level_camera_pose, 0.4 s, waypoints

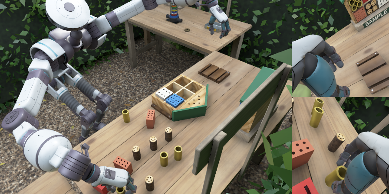R -166 869 402, 0 100 0, 100 0 -4, 39, tips 21 28 153, 30 88 155, 6 88 155. L 409 696 1321, 0 100 0, -68 0 73, 51, tips 21 -23 153, 30 -94 155, 6 -93 154. Camera 940, -5 68 73, 100 7 0
R458717350500600500600500496039t500500500i500500500m500500500 L602674580500600500432500573051t500500500i500500500m500500500

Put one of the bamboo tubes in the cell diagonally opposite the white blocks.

R459718351500600500600500496014t500507500i500491500m500491500
